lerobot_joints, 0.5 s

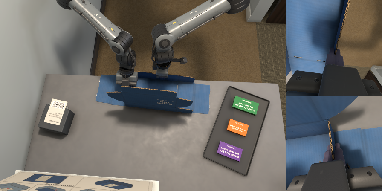R joints 101 20 -115 89 -55 -20 155, 640 -86 821, 55 3 -84, 6 -100 0, 8. L joints 110 13 -116 85 -71 22 74, 532 71 861, -1 0 -100, -100 -4 1, 3. Torso joints 275. Base. Camera 1014 114 1903, -33 -11 -94, -16 99 -6
{"right_j1.pos": 100.8, "right_j2.pos": 19.6, "right_j3.pos": -115.4, "right_j4.pos": 89.1, "right_j5.pos": -54.7, "right_j6.pos": -19.9, "right_j7.pos": 154.6, "right_grip.pos": 8, "left_j1.pos": 109.7, "left_j2.pos": 12.9, "left_j3.pos": -115.7, "left_j4.pos": 85.1, "left_j5.pos": -70.8, "left_j6.pos": 21.5, "left_j7.pos": 73.8, "left_grip.pos": 4, "t1.pos": 275.1, "forward.pos": 0.0, "left.pos": 0.0, "turn_left.pos": 0.0}

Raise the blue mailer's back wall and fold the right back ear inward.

{"right_j1.pos": 100.0, "right_j2.pos": 19.9, "right_j3.pos": -116.0, "right_j4.pos": 90.0, "right_j5.pos": -53.5, "right_j6.pos": -21.4, "right_j7.pos": 154.1, "right_grip.pos": 7, "left_j1.pos": 109.5, "left_j2.pos": 13.4, "left_j3.pos": -115.5, "left_j4.pos": 85.9, "left_j5.pos": -70.5, "left_j6.pos": 20.6, "left_j7.pos": 74.9, "left_grip.pos": 23, "t1.pos": 274.0, "forward.pos": 0.2, "left.pos": 0.1, "turn_left.pos": 0.0}
